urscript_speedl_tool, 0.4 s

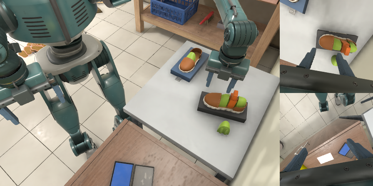R -282 434 293, 0 100 0, 85 0 52, 110. L 236 546 439, -1 100 0, 91 1 -42, 56. Base. Camera 675, -4 79 61, 100 5 0

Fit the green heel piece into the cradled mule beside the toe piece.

speedl(in_tool([0.000, 0.000, 0.000, 0.00, 0.00, 0.00]), a=5) # right
rq_move(0) # right
speedl(in_tool([-0.172, 0.128, 0.036, 0.00, -0.01, -0.22]), a=5) # left
rq_move(124) # left
set_base([0.000, 0.000, 0.000])
